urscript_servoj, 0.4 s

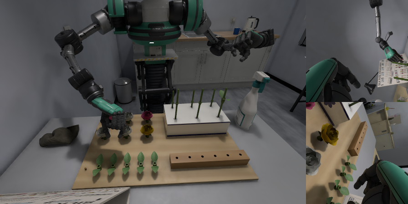R joints 58 52 -70 83 95 -36 -77, 591 -211 906, 51 -6 -86, 15 99 2, 14, tips 15 26 124, 15 68 125, 6 43 73, -10 40 67, -21 39 59. L joints -11 44 28 111 129 -71 -113, 420 292 1108, 73 -51 -45, 24 81 -53, 10, tips 15 -29 124, 15 -65 125, 6 -43 74, -10 -40 66, -22 -39 59. Torso joints 331. Base. Camera 961 -97 1272, -84 6 -54, 9 100 -3
servoj([1.0175, 0.9123, -1.2263, 1.4487, 1.6530, -0.6296, -1.3423]) # right
rq_move(218) # right
set_thumb([0.015, 0.026, 0.124]) # right
set_index([0.015, 0.068, 0.125]) # right
set_middle([0.006, 0.043, 0.073]) # right
set_ring([-0.010, 0.040, 0.067]) # right
set_little([-0.021, 0.039, 0.059]) # right
servoj([-0.1906, 0.7720, 0.4932, 1.9324, 2.2501, -1.2344, -1.9695]) # left
rq_move(228) # left
set_thumb([0.015, -0.029, 0.124]) # left
set_index([0.015, -0.065, 0.125]) # left
set_middle([0.006, -0.043, 0.074]) # left
set_ring([-0.010, -0.040, 0.066]) # left
set_little([-0.022, -0.039, 0.059]) # left
set_torso([0.331])
set_base([0.000, 0.000, 0.0000])

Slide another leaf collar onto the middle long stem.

servoj([0.9388, 0.7933, -1.1091, 1.0931, 1.8583, -0.6966, -1.7624]) # right
set_index([0.015, 0.067, 0.125]) # right
servoj([-0.1910, 0.7718, 0.4940, 1.9320, 2.2507, -1.2353, -1.9700]) # left
rq_move(229) # left
set_little([-0.021, -0.040, 0.058]) # left
set_base([0.000, 0.000, -0.0001])
